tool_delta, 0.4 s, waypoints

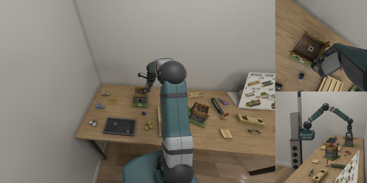R 77 638 598, -17 79 -59, 23 61 75, 0, tips 35 37 106, 20 35 106, 6 43 74. Base. Camera 1552, 0 71 70, 100 0 0

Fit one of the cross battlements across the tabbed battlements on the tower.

R500502503500500500501t497501500m500500500 B500500500
